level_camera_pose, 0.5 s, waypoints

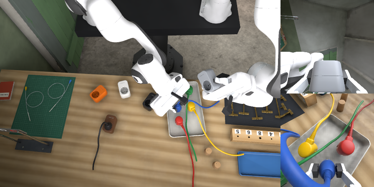R 85 1026 373, 48 74 -47, -70 0 -72, 33. L 195 809 378, -87 -50 4, 50 -87 -2, 49. Camera 1083, -8 92 40, 100 9 0
R521756343548574453430500428033 L549702345413450504550413498049

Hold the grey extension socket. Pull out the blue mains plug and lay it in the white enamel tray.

R521757343548574453430500428052 L549702344413450504550413498039
